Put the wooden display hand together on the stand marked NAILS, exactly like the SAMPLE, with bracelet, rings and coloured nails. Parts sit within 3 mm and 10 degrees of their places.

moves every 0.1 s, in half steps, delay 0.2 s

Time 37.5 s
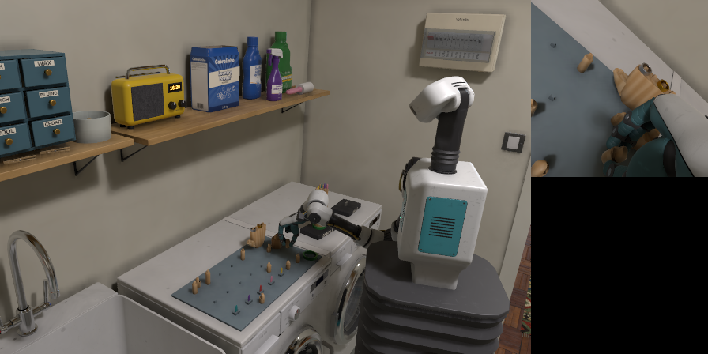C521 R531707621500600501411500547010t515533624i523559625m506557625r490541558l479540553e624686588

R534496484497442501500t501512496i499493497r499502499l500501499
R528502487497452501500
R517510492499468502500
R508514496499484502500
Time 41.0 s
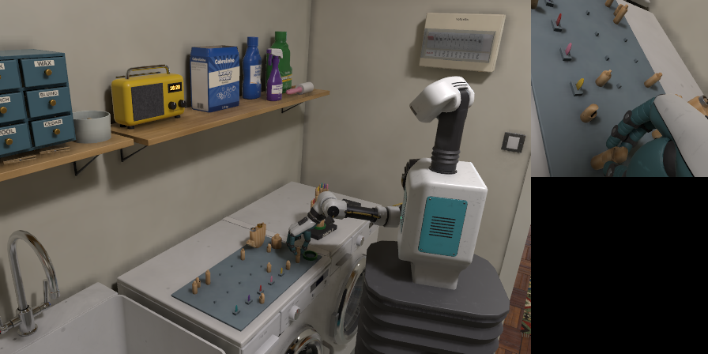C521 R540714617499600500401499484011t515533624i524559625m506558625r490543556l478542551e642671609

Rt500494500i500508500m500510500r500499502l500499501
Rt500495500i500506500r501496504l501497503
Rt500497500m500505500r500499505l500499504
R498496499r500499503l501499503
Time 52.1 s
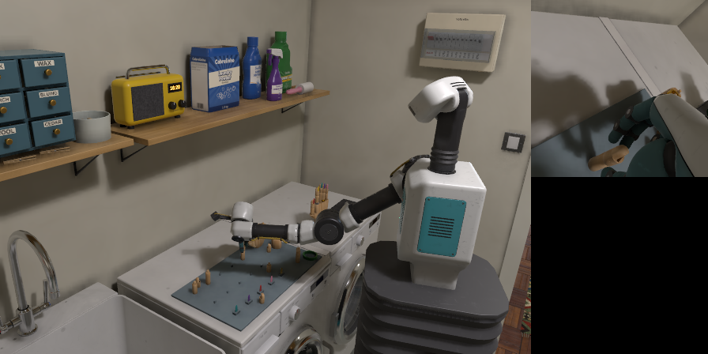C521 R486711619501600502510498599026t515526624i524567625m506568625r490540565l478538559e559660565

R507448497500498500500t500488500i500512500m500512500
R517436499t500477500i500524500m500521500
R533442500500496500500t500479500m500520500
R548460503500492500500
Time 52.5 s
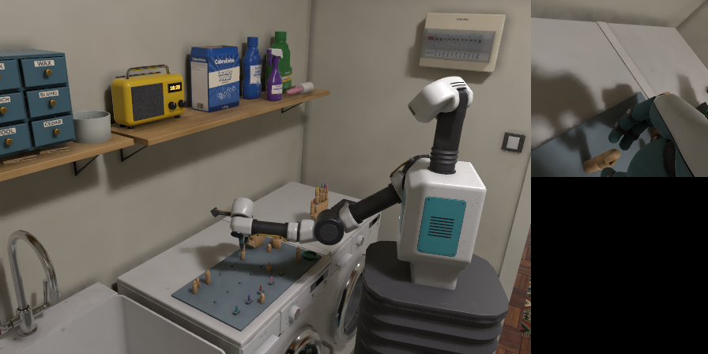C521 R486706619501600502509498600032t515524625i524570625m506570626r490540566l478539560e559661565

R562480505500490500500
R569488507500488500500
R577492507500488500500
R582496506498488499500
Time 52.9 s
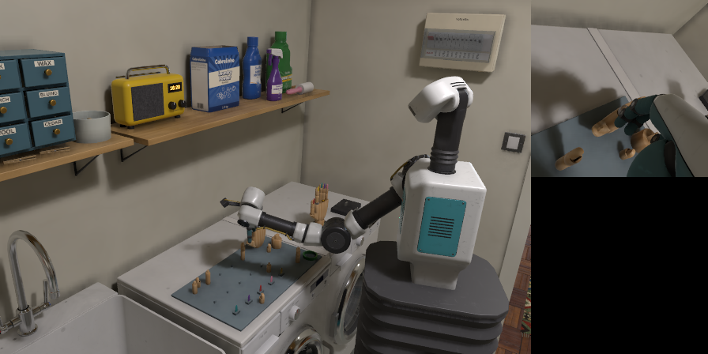C521 R495698620501600502505498600072t515503625i524591625m506590626r490540566l478539560e567669565

R591500507498486499500
R596502511500484500500
R600506511500484500500
R600510508498484499500
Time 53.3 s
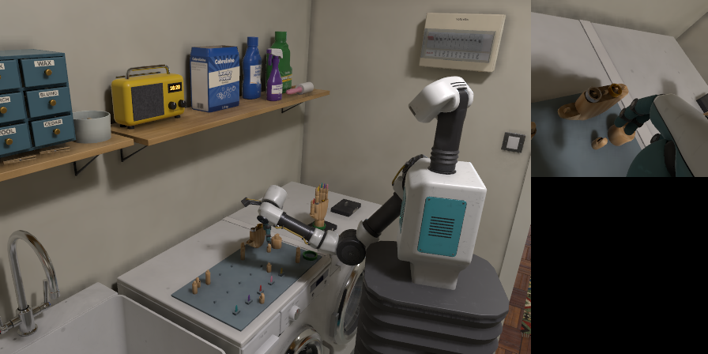C521 R512697622500600501495499600073t515503625i524591625m506590626r490540566l478539560e581680566

R600516508498484499500
R599522510498484499500
R596530511498484499500
R588540508500486500500
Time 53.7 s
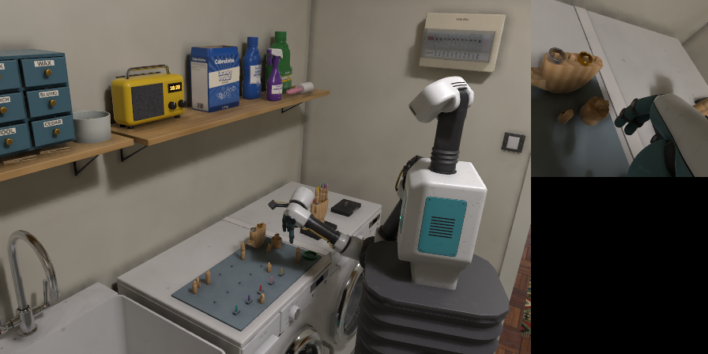C521 R533700625500600501483499599073t515503625i524591625m506590626r490540566l478539560e603689571

R569544505500490500500
R539542502500494500500
R514530500
R503516499
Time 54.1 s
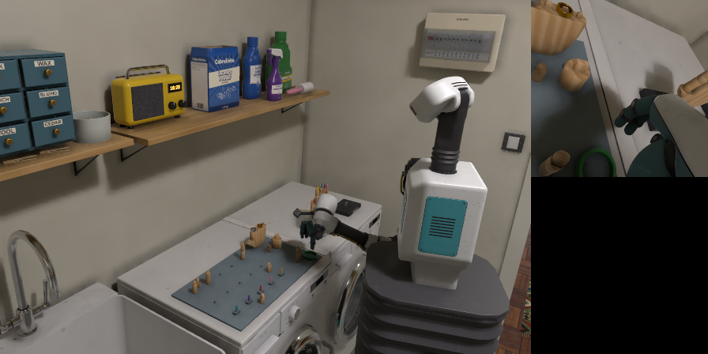C521 R552709627500600500473500596073t515503625i524591625m506590626r490540566l478539560e630689580

R498504499
hold
R499498497
R499498497
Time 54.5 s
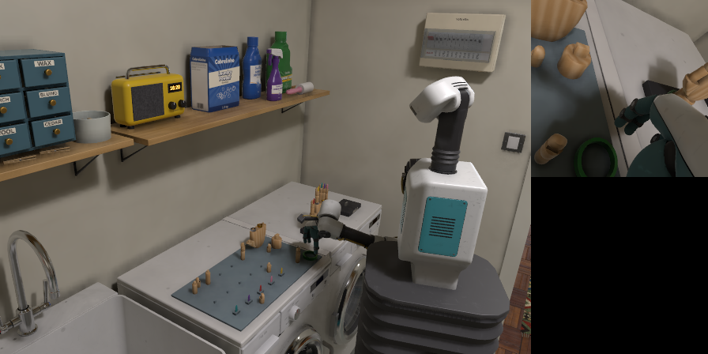C521 R554713627500600500472500596073t515503625i524591625m506590626r490540566l478539560e634689580

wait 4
R497498498
hold
hold
R498498499
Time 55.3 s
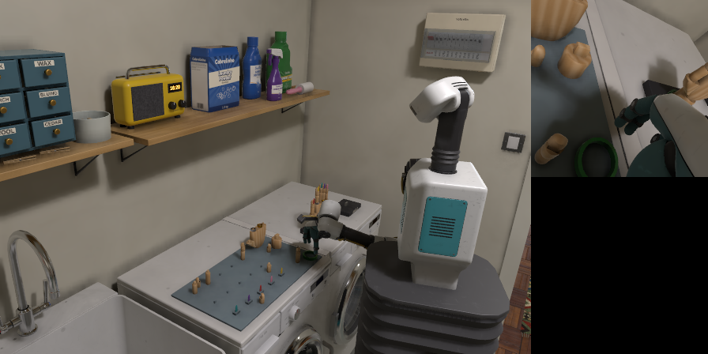C521 R553713627500600500472500596073t515503625i524591625m506590626r490540566l478539560e634689579

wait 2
R499508497
R499518497
R499530497
R498532499500502500500t500505500i500494500m500494500
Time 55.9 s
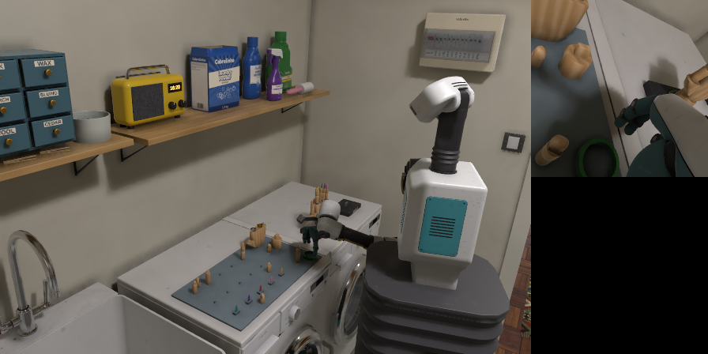C521 R553714627500600500472500596073t515503625i524591625m506590626r490540566l478539560e634689579

R499528497t500511500m500490500
R499520497i500494500m500495500
R499510497t500503500i500494501m500496500
Rt500499500i500499501
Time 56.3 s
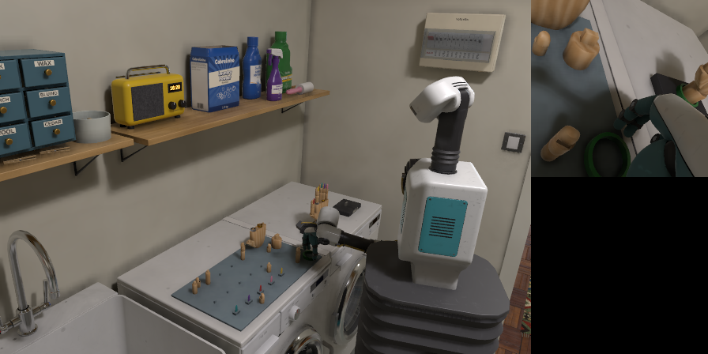C521 R553721627500600500473500596063t515508625i524586625m506585626r490540566l478539560e634690577

Rt500504500i500497500m500496499r500500499l501500499
Rt501511499i499495499m500494499r500500497l501500497
Rt501514498i499494499m500493498
Rm500494499r500500497l501500497
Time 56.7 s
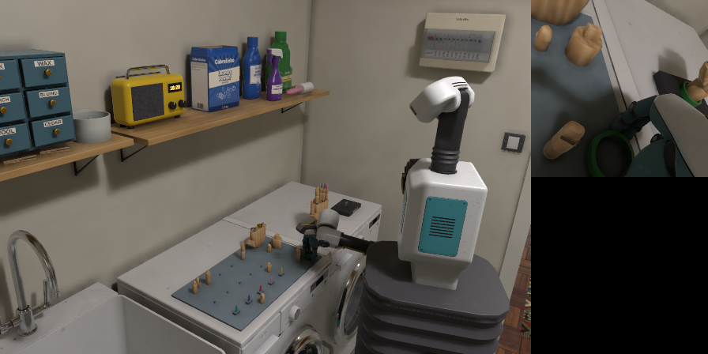C521 R553722627500600500473500596056t515511625i524582626m506581625r490540566l479539559e634690576

Rt500512499i500493500m500492499r500500497
Rt500509499i500494499m500494499l501500498
Rt499507500i500496500r500500497l500500498
R498488499t500505500i500497500m500496500l500500498
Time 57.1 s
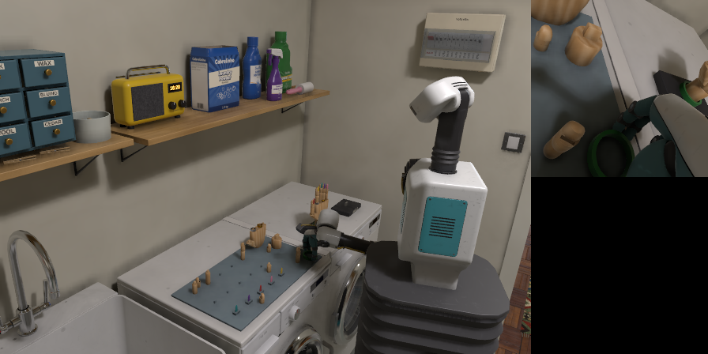C521 R553722627500600500473500596053t515513624i524581625m506580625r490540561l479539555e634690576

R497472501t500504500i500498500m500497500r500501499l500501499
R493448510i500499500r500502500l500501500
R485428523l500501501
R475420541r499501501l500500501
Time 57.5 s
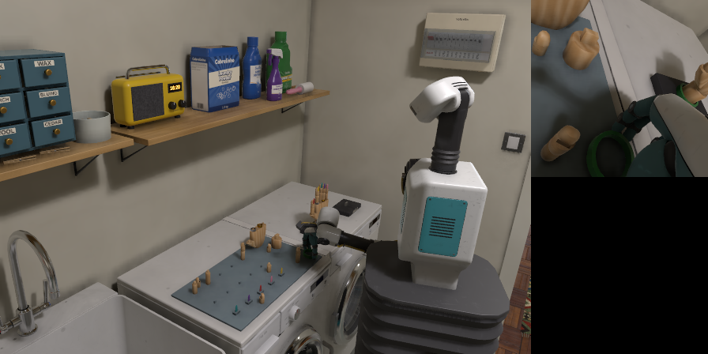C521 R553719627500600500473500596054t515512625i524581625m506580626r490540559l479540553e634690577

R468422556
R463430567i500498500r500500501
R460440572t500505500
R458448575
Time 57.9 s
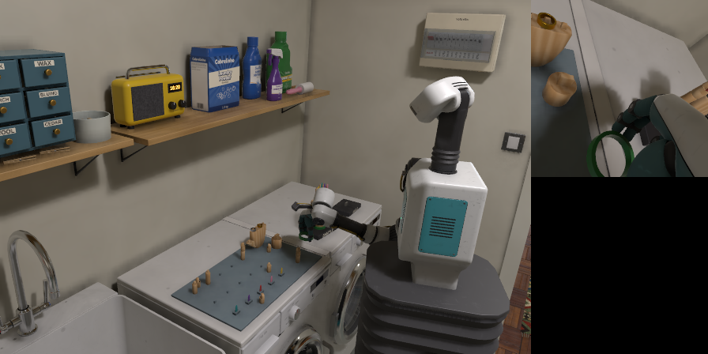C521 R548703637500600500473500596054t515512625i524581625m506580626r490541560l478540554e628685590

R456454577
R456460581t500506499
R455468583t500507499r500500499
R455478583
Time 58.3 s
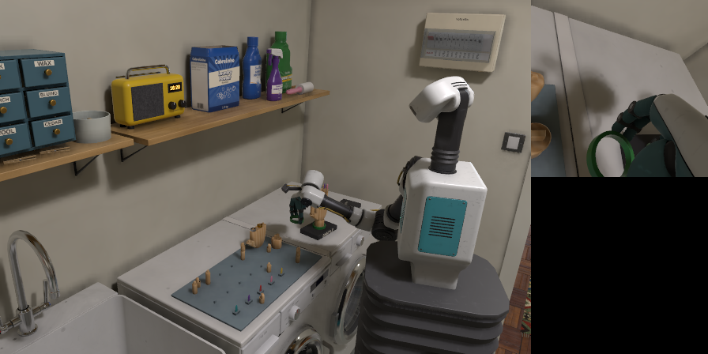C521 R539693654500600500473500596054t515512625i524581626m506580626r490541560l478540555e617677604

R456490577t500505500
R466502562
R479514539t500504500r500500501
R489516517
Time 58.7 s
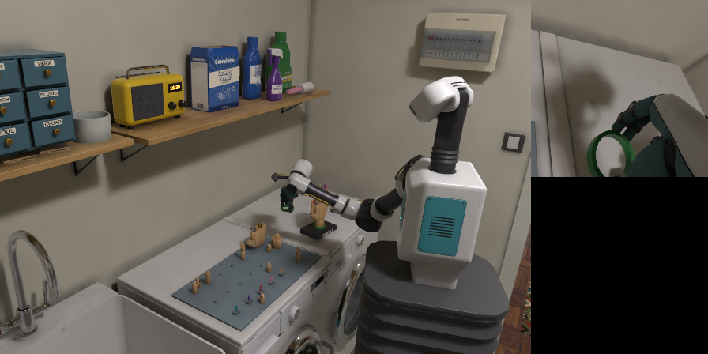C521 R530690671501600499473501596054t515512624i524581626m506580626r490541560l478540555e604670609

hold
Ri499498500
Rt501505500
hold
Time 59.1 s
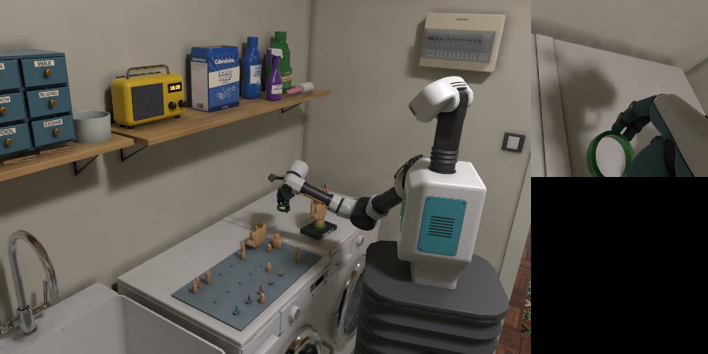C521 R527693675500600500473500596054t515512624i524581626m506580626r490541561l478540555e599668609

Rt500506500
hold
R504496498r500500499
hold
hold
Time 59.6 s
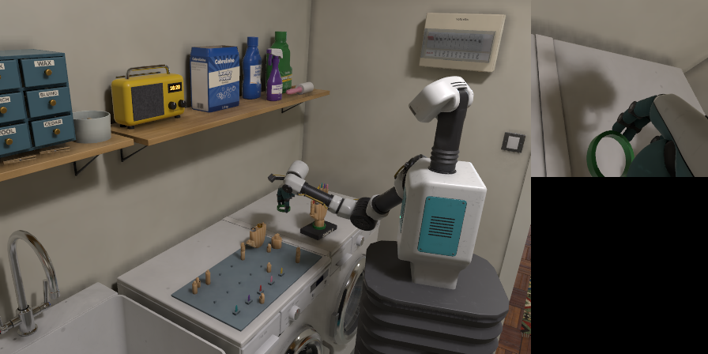C521 R527693675500600500473500596054t515512625i523581626m506580626r490541561l478540555e599668609

hold
B499498500
B497493500
B495485500
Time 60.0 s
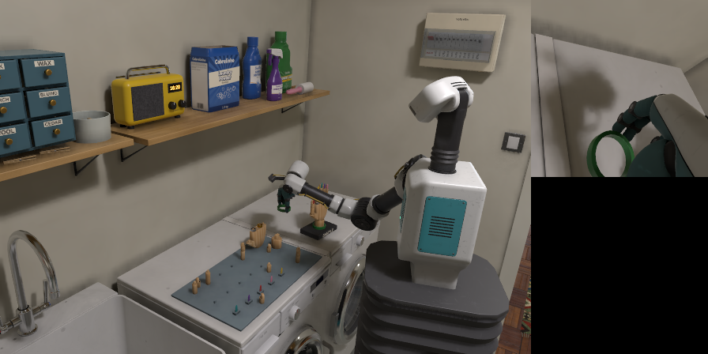C521 R528693675500600500473500596054t515512625i523581626m506580626r490541560l478540555e600668609

B492478500
B489472500
B488467500
B487463500
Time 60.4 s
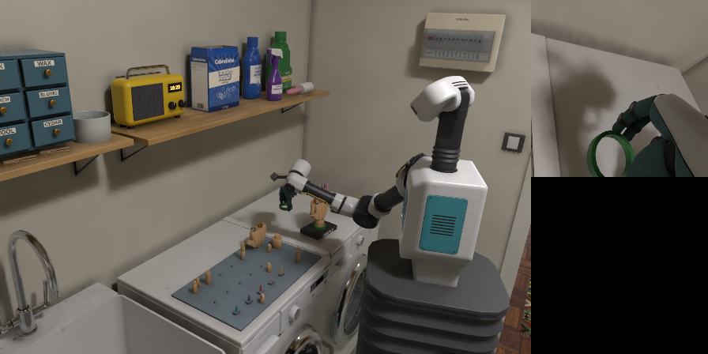C521 R531693680500600501473500596054t515512625i523581626m506580626r490541560l478540555e603668615

B486464500
B486465500
B488467500
B490471500
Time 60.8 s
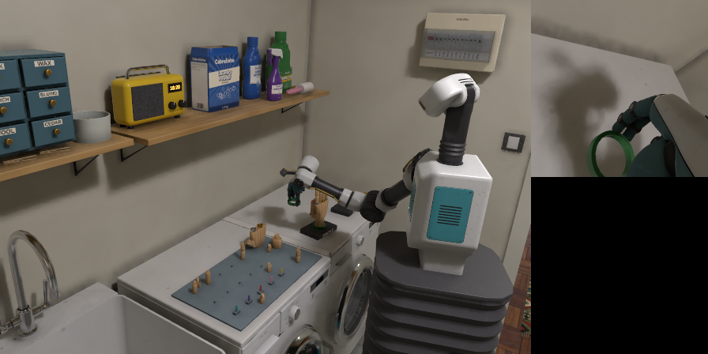C521 R541693694500600500473500596054t515512625i523581626m506580626r490541560l478540555e613668628

B492478500
B494485500
B497493500
hold
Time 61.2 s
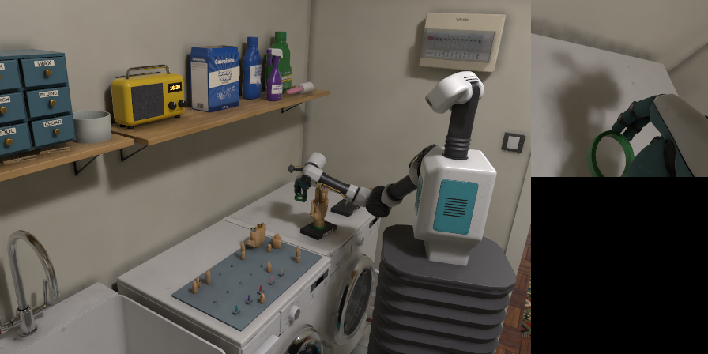C521 R549693705500600500473500596054t515512625i523581626m506580626r490541560l478540555e620669638

hold
hold
hold
hold
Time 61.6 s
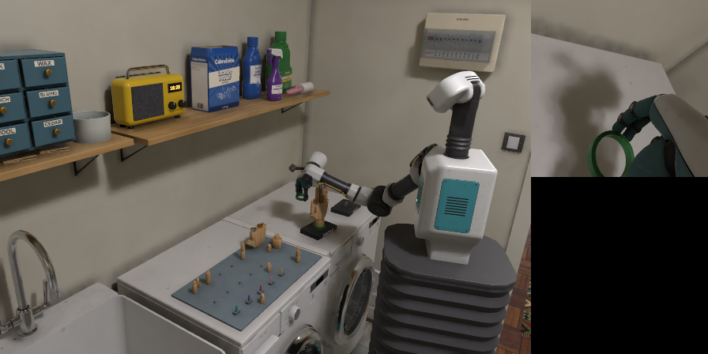C521 R549693706500600500473500596054t515512625i523581626m506580626r490541560l478540555e621669640

hold
hold
R501494496
hold
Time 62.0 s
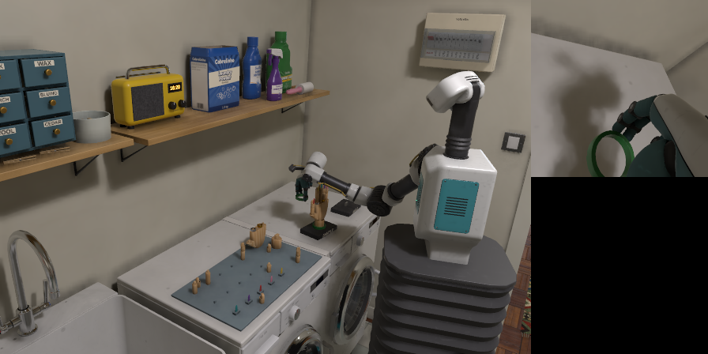C521 R549693706500600500473500596054t515512625i523581626m506580626r490541560l478540555e621668640

hold
R508486503492500504500
R520478513486500507500
R547476531482500510500
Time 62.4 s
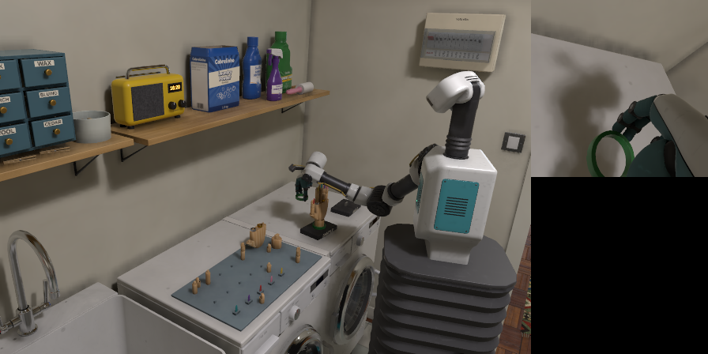C521 R549693706500600500473500596054t515512625i523581626m506580626r490541560l478540555e621668640

R571482545481500511500
R588490556485500509500
R591496558488500507500
R591504558492500504500
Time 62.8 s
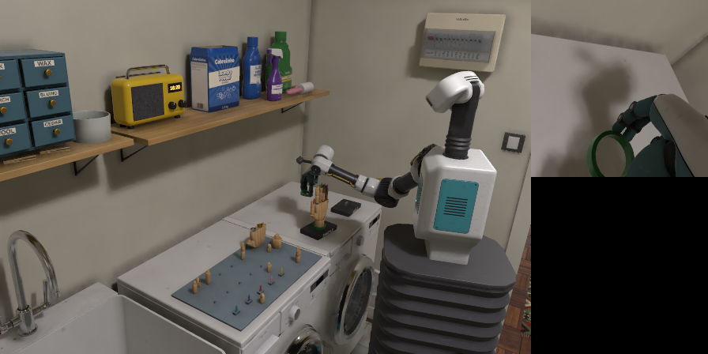C521 R558690712494599488473510596054t515512625i523581626m506580626r490541560l478540555e633661651

R590508560t499506500i501498500m500496499
R588514558
R586518555
R585522553503500499500
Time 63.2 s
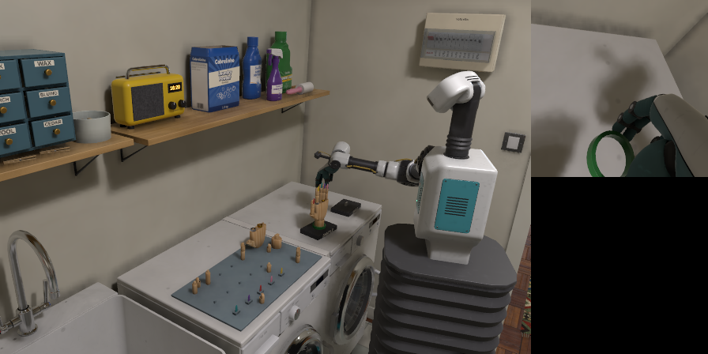C521 R576691725491598482472514595054t515512625i524581626m506580626r490541560l478540555e655644662

R583526552507500497500
R581534548511500495500
R577542546513500494500
R568554538517500492500
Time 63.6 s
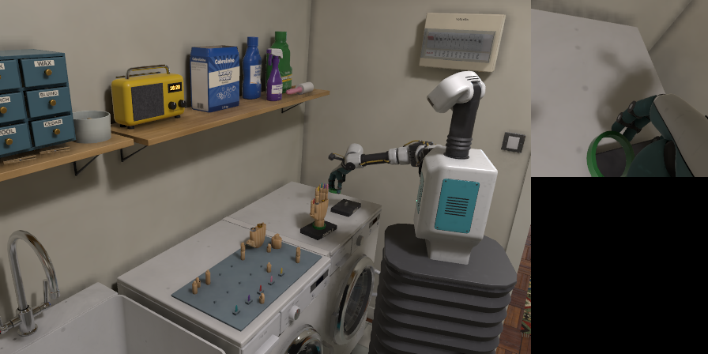C521 R594697737492598484472513595054t514512625i524581626m506580625r490541560l478540555e663626666

R554560526519500489500
R531554511517500489500
R510538499512500493500
R501520496508500496500t501506499i499498500l500500499
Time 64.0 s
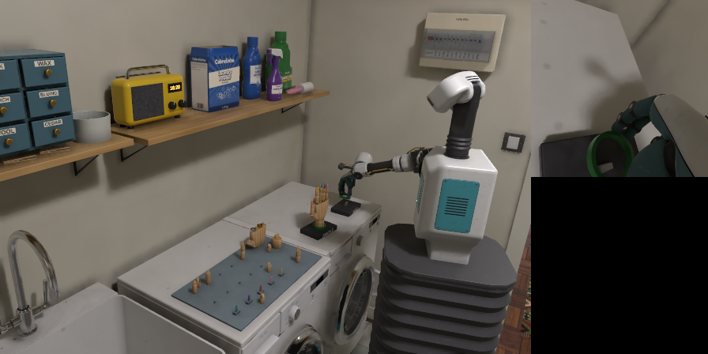C521 R608708747497600495472504596054t514512625i524581626m506580625r490541560l478540555e665636663

R499506494
hold
R501496496
hold
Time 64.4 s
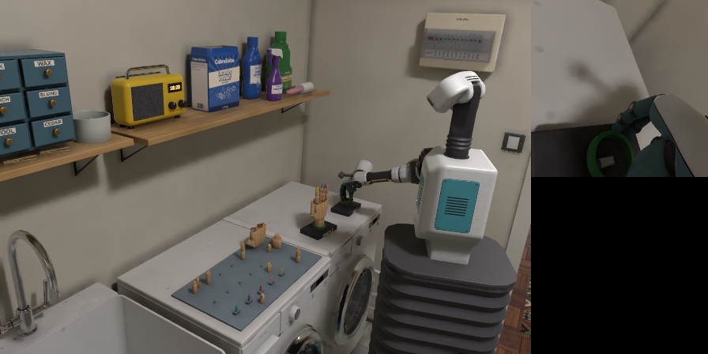C521 R610714748501600501472500596054t515512624i524581626m506580625r490541560l478540554e664644660

Rt501505500m500497499l501500501
hold
Rt500504500r500500501
Rt500506500
Rt500507500
